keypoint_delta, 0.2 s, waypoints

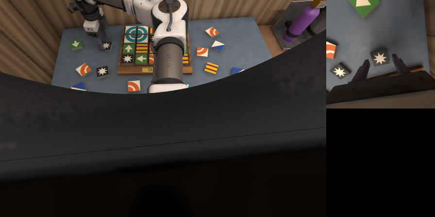R -275 539 581, 0 100 1, 9 -1 100, 64. Base. Head -6 66. Camera 578, 0 91 41, 100 0 0

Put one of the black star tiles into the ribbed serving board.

R502508498 B500500500 E500500
